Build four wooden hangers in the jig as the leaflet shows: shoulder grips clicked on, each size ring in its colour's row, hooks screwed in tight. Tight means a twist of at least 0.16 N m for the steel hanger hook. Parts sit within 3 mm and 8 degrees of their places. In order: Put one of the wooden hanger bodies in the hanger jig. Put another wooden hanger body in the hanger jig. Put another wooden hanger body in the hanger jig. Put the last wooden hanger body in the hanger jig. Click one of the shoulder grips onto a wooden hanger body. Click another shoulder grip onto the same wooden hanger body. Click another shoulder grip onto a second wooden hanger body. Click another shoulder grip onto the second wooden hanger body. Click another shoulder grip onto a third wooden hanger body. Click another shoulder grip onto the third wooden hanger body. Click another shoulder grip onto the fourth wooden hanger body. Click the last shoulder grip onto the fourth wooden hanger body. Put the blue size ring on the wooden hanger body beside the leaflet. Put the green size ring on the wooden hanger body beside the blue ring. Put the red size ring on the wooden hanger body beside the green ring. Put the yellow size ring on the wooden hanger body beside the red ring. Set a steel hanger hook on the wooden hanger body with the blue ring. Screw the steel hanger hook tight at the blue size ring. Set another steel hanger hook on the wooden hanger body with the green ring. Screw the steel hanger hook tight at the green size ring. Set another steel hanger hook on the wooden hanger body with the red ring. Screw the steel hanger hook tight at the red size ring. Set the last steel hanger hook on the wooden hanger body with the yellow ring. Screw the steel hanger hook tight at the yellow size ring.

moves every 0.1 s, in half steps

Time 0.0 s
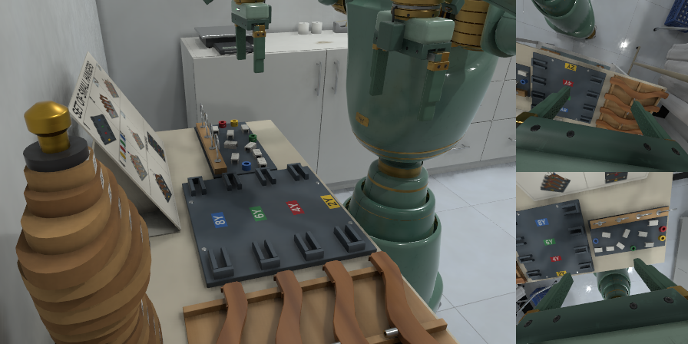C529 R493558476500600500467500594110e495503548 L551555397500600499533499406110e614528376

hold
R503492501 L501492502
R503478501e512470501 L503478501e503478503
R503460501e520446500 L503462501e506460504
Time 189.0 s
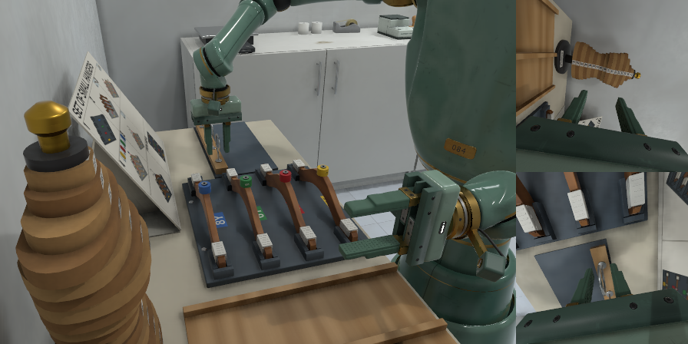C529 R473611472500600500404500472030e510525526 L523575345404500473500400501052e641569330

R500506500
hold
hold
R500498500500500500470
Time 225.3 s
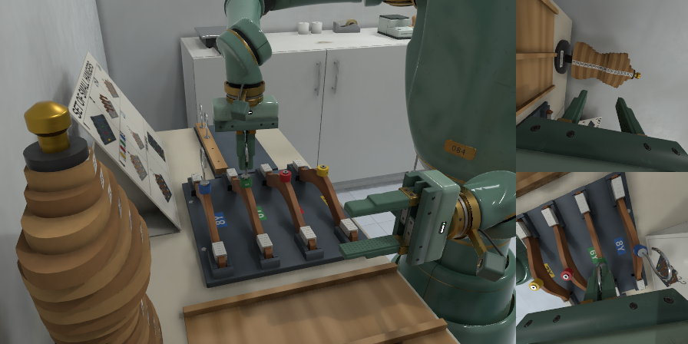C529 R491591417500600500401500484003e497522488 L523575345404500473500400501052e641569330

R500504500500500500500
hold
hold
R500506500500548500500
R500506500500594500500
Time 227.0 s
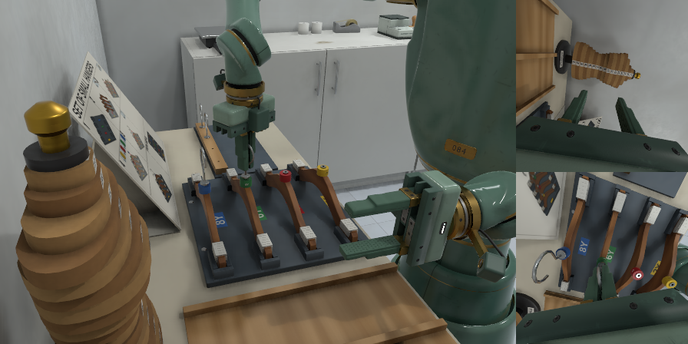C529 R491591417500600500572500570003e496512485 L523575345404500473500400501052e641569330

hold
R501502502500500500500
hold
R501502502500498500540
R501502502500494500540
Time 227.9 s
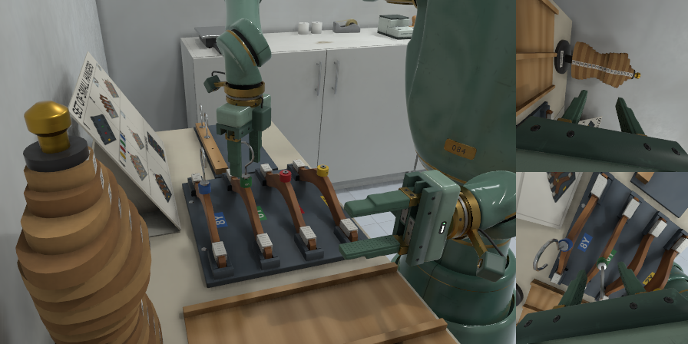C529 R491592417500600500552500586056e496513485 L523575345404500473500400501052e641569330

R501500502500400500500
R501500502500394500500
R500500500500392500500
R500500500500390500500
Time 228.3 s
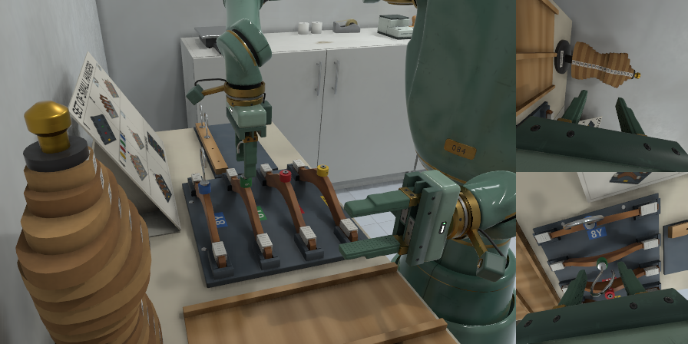C529 R491592417500600500465500594056e496517486 L523575345404500473500400501052e641569330

R500500500500390500500
R500498500500392500500
R500498500500392500500
R503500501500392500500
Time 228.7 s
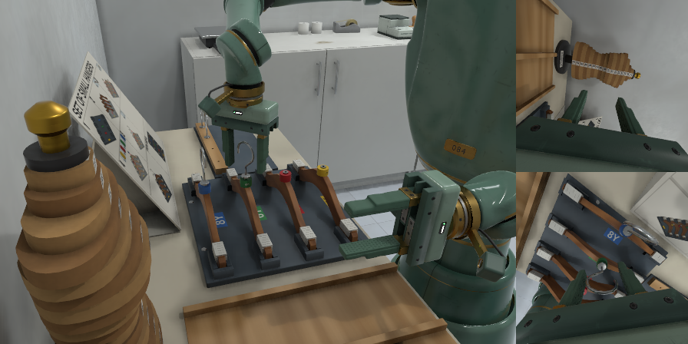C529 R491592417500600500407500536056e497521487 L523575345404500473500400501052e641569330

R502500499500390500500
R500500500500390500500
R500500500500392500500
R501500502500392500500
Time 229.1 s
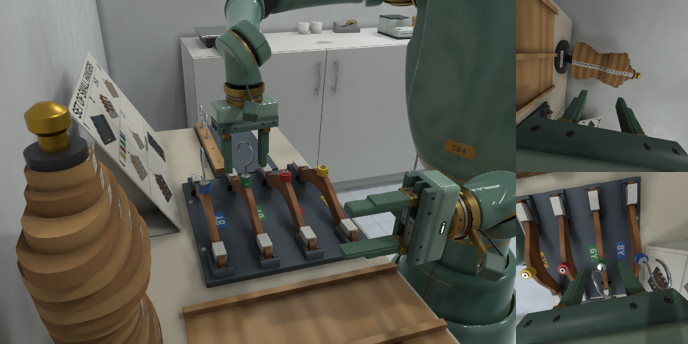C529 R491592417500600500411500454056e497524488 L523575345404500473500400501052e641569330

R501500502500390500500e501508502
R500498500500392500500
R500498500500392500500
R502500499500392500500
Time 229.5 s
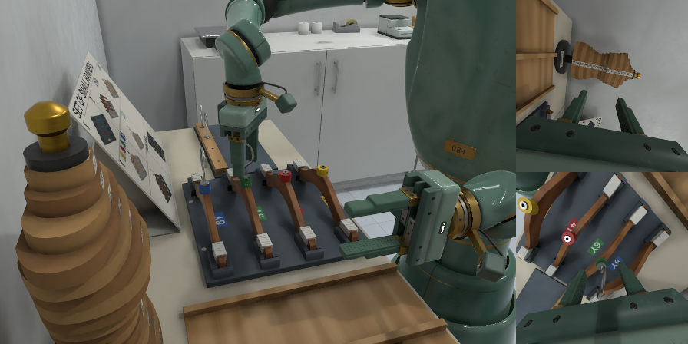C529 R491592417500600500474500403056e497527488 L523575345404500473500400501052e641569330

R503500501498390501500
R501500502498390501500
R498498501500392500500
R500498500500392500500
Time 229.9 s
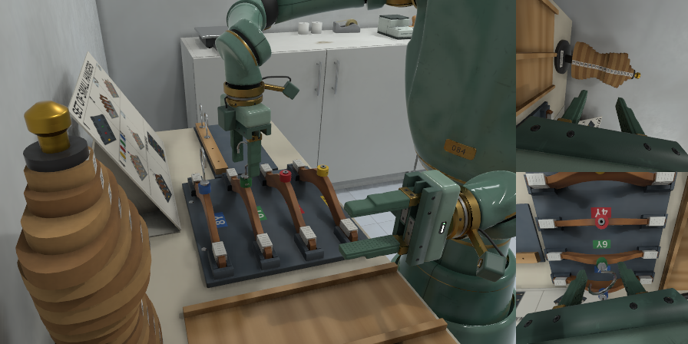C529 R491592417500600500555500417056e498530489 L523575345404500473500400501052e641569330

R502500499500392500500
R502500499500392500500
R500500500500390500460
R500500500498390501460
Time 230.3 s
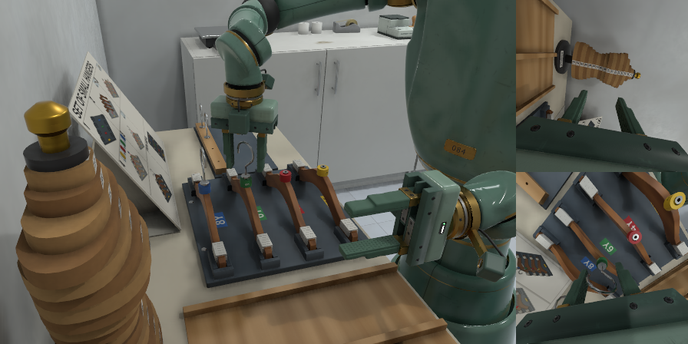C529 R491592417500600500599500486032e499534489 L523575345404500473500400501052e641569330

R503500501500398500460
R501498502500438500482
hold
hold
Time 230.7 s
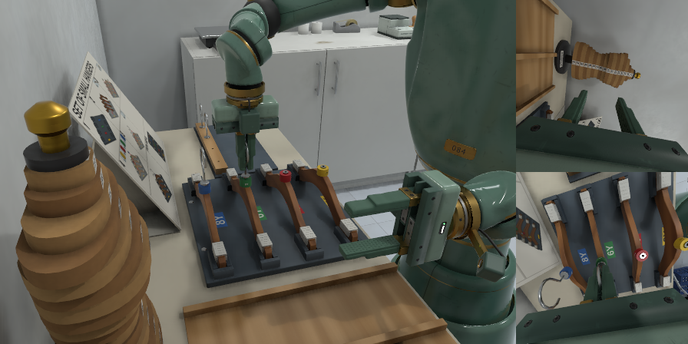C529 R491592417500600500597500523003e500536489 L523575345404500473500400501052e641569330

hold
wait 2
R500500500500548500500
R500500500500598500500
R503500501500614500500
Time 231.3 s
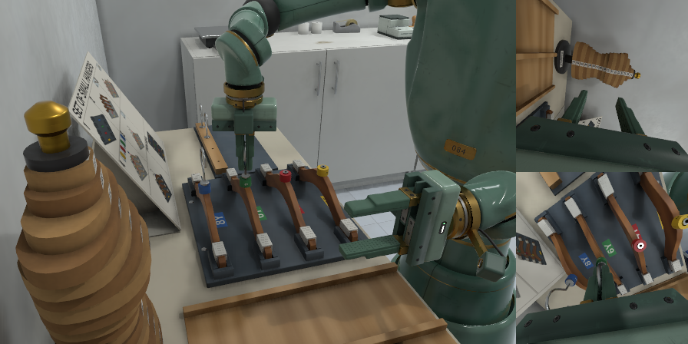C529 R491592417500600500599500487003e499534489 L523575345404500473500400501052e641569330

R503500501500614500500
R500500500500614500500e496478500
R500500500500614500500
R502500499500614500500
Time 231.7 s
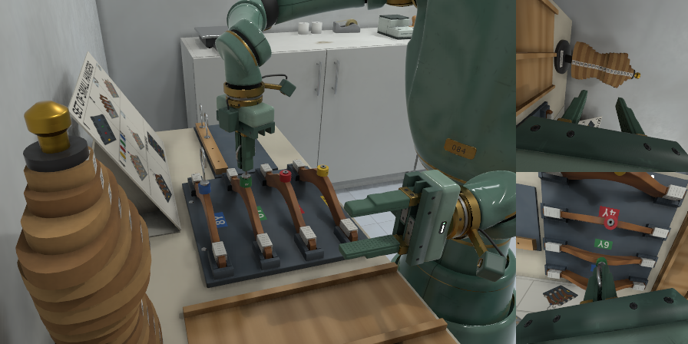C529 R491592417500600500553500415003e498530489 L523575345404500473500400501052e641569330

R503500501500616500500
R503500501500614500500
R500500500500614500500
R500500500500614500500
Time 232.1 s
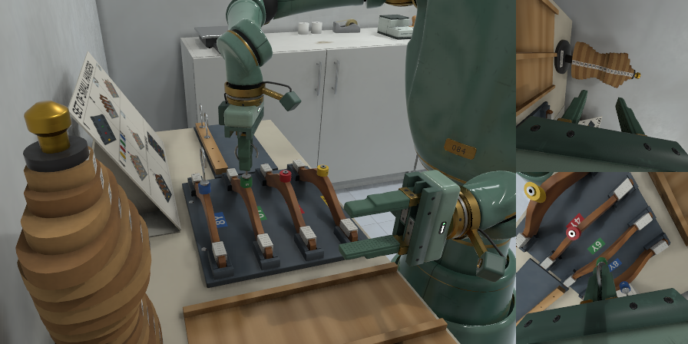C529 R491592417500600499468499405003e498527489 L523575345404500473500400501052e641569330

R500500500502614499500
R500500500502614499500
R502500499500614500500
R502500499500614500500
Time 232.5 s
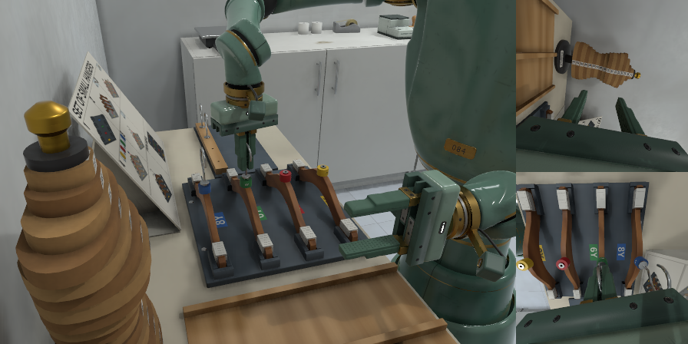C529 R491592417500600499407500463003e497524488 L523575345404500473500400501052e641569330

R500500500500616500500
R499500498502614499500
R500500500502614499500e497478495
R502500499501614502500
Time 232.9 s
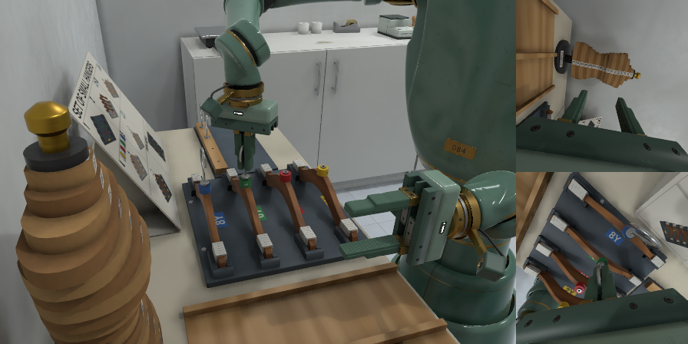C529 R491592417501600500413501549003e497520487 L523575345404500473500400501052e641569330

R502500499501614502500
R500500500500614500500
R500500500500614500500
R500500500500614500500
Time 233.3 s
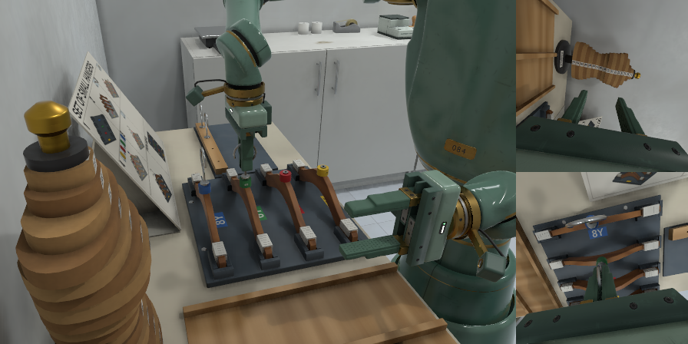C529 R491592417500600500482500598003e496517486 L523575345404500473500400501052e641569330

R498500501500614500500
R499500503500614500500
R501500502501608502500
R501500502501566502500
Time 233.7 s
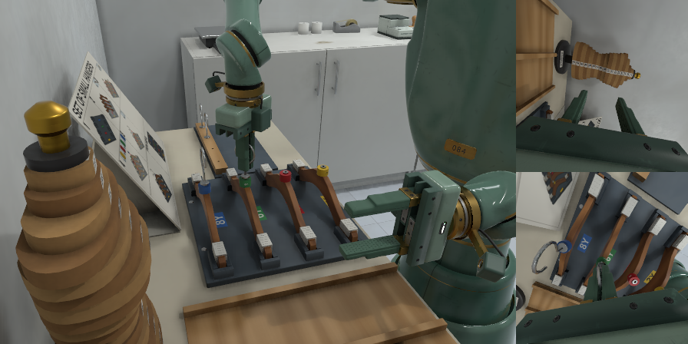C529 R491592417500600500563500578003e496513485 L523575345404500473500400501052e641569330

R500500500500522500500
hold
hold
R501500502500494500540
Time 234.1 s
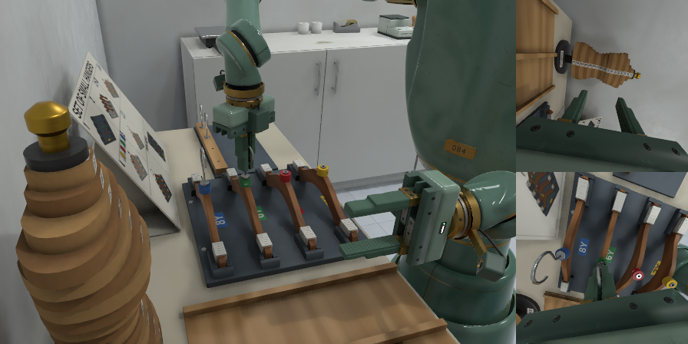C529 R491592417500600500570500571003e496513485 L523575345404500473500400501052e641569330

R501500502500484500540
R500500500500464500540
R500500500500442500512
R502498499498420501500
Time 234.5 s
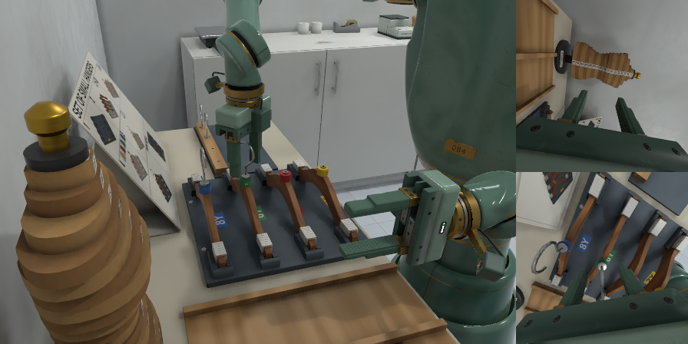C529 R491592417500600500548500588055e496514485 L523575345404500473500400501052e641569330

R502498499498400501500
R501500502500392500500
R500500500500390500500e501510502
R500500500500392500500
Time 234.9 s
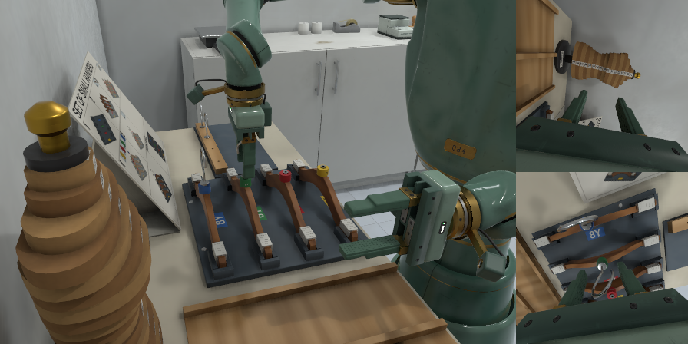C529 R491592417500600500471500596055e496517487 L523575345404500473500400501052e641569330

R500498500500390500500
R501500502500392500500
R500500500500390500500
R502500499500392500500
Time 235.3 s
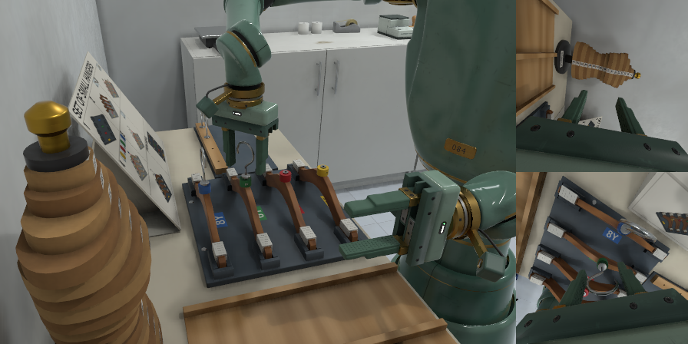C529 R491592417500600500409500542055e497521487 L523575345404500473500400501052e641569330

R502498499500390500500
R501498502500392500500
R501500502500392500500
R500500500500392500500
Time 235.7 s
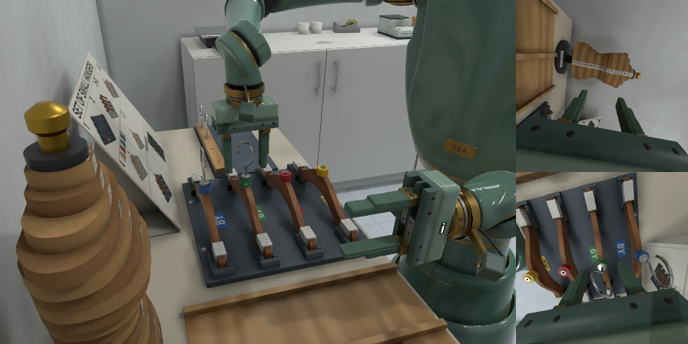C529 R491592417500600500408500461055e497524488 L523575345404500473500400501052e641569330

R500500500500390500500
R500498500498390501500
R500498500498390501500
R500500500500392500500
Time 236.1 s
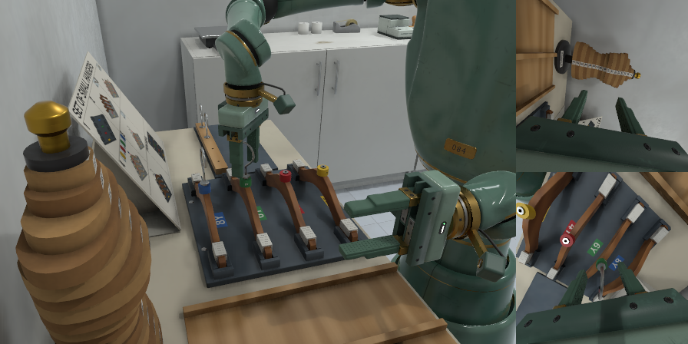C529 R491592417500600499468500405055e498528489 L523575345404500473500400501052e641569330

R503500501500390500500
R503500501500392500500
R500498500498392501500e501508502
R500500500498392501500
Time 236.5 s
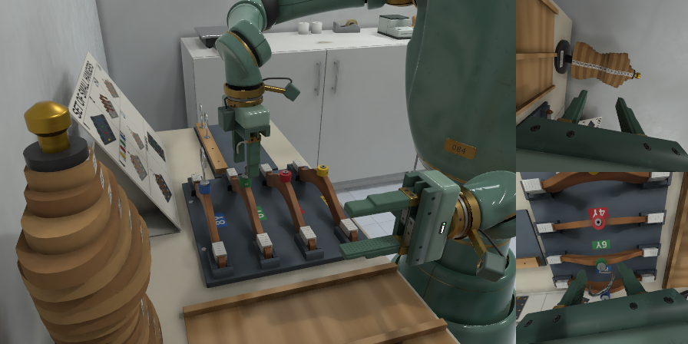C529 R491592417500600500550500413055e498530489 L523575345404500473500400501052e641569330

R500498500500392500500
R502498499500392500500
R502500499500390500460
R501500502500390500460
